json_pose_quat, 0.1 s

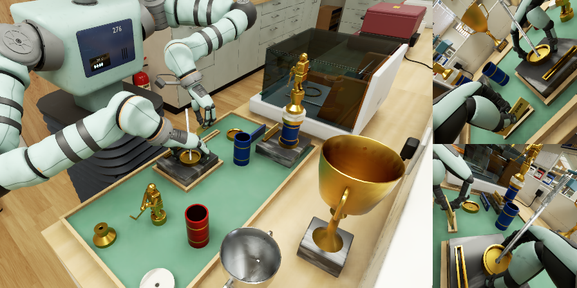R 469 -94 916, -14 26 -96, 85 53 2, 50, tips 12 7 105, 17 70 105, 4 69 105. L 415 39 924, 0 0 -100, -99 10 0, 0, tips 14 -33 104, 17 -44 105, 4 -43 105. Camera 819 -492 1351, -45 66 -60, 83 56 -1
{"right": {"position": [0.469, -0.094, 0.916], "rotation": [0.124, -0.479, -0.865, -0.082], "gripper": 0.050, "thumb": [0.012, 0.007, 0.105], "index": [0.017, 0.070, 0.105], "middle": [0.004, 0.069, 0.105]}, "left": {"position": [0.415, 0.039, 0.924], "rotation": [0.001, -0.670, 0.742, -0.002], "gripper": 0.000, "thumb": [0.014, -0.033, 0.104], "index": [0.017, -0.044, 0.105], "middle": [0.004, -0.043, 0.105]}}

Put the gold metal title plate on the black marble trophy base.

{"right": {"position": [0.474, -0.101, 0.918], "rotation": [0.125, -0.479, -0.865, -0.081], "gripper": 0.053, "thumb": [0.013, 0.006, 0.105], "index": [0.017, 0.073, 0.105], "middle": [0.004, 0.072, 0.105]}, "left": {"position": [0.391, 0.000, 0.945], "rotation": [0.001, -0.670, 0.742, -0.001], "thumb": [0.015, -0.048, 0.098], "index": [0.017, -0.035, 0.101], "middle": [0.004, -0.037, 0.102]}}
